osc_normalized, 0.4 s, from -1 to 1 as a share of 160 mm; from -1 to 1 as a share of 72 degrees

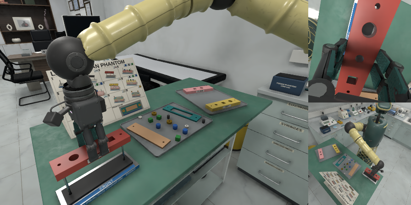R 726 194 139, 1 0 -100, 97 -26 1, 56. Camera 404 385 431, 48 -75 -44, -85 -53 -2

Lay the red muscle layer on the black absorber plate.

[-0.001, 0.000, -0.271, 0.000, 0.000, 0.007, 0.22]
